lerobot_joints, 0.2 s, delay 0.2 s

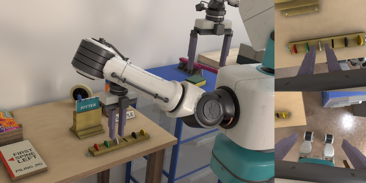R joints 133 9 -96 82 -48 97 -106, 372 14 295, 0 0 -100, 0 -100 0, 128. L joints -28 118 18 120 -73 67 -129, 369 355 53, -1 0 -100, 24 -97 0, 26. Torso joints 271. Base. Camera -583 712 671, 84 -37 -40, -38 -92 8
{"right_j1.pos": 133.3, "right_j2.pos": 8.5, "right_j3.pos": -95.9, "right_j4.pos": 82.4, "right_j5.pos": -47.7, "right_j6.pos": 96.6, "right_j7.pos": -105.8, "right_grip.pos": 100, "left_j1.pos": -27.7, "left_j2.pos": 118.4, "left_j3.pos": 17.9, "left_j4.pos": 119.8, "left_j5.pos": -72.9, "left_j6.pos": 67.5, "left_j7.pos": -128.7, "left_grip.pos": 21, "t1.pos": 270.5, "forward.pos": 0.0, "left.pos": 0.0, "turn_left.pos": 0.0}

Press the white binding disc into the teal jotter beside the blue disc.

{"right_j1.pos": 133.3, "right_j2.pos": 8.5, "right_j3.pos": -95.9, "right_j4.pos": 82.4, "right_j5.pos": -47.7, "right_j6.pos": 96.6, "right_j7.pos": -105.8, "right_grip.pos": 100, "left_j1.pos": -30.5, "left_j2.pos": 118.4, "left_j3.pos": 17.1, "left_j4.pos": 120.4, "left_j5.pos": -75.9, "left_j6.pos": 64.1, "left_j7.pos": -127.7, "left_grip.pos": 21, "t1.pos": 270.5, "forward.pos": 0.0, "left.pos": 0.0, "turn_left.pos": 0.0}
